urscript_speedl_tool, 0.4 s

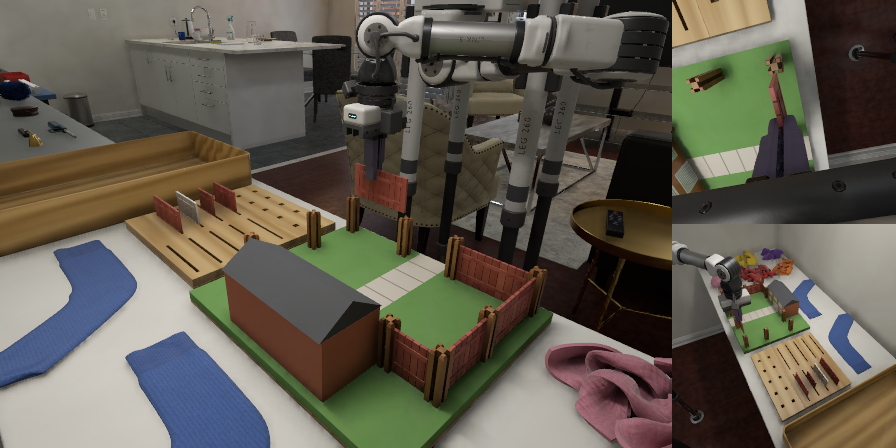R 67 248 729, 0 100 0, 73 0 68, 3. Base. Camera 406, 0 43 90, 100 0 0

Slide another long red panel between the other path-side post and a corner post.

speedl(in_tool([0.003, 0.000, 0.018, 0.00, 0.00, 0.00]), a=5)
rq_move(255)
set_base([0.000, 0.000, 0.000])
